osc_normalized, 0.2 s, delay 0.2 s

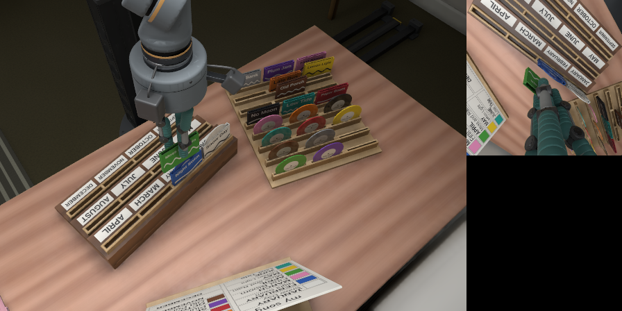R 560 -251 196, 0 -5 -100, -100 -4 1, 14. Base. Camera 922 -416 764, -43 33 -84, 61 79 0

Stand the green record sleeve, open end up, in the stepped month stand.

[0.024, -0.295, -0.053, -0.009, 0.001, 0.066, 0.84, 0.000, 0.000, 0.000]
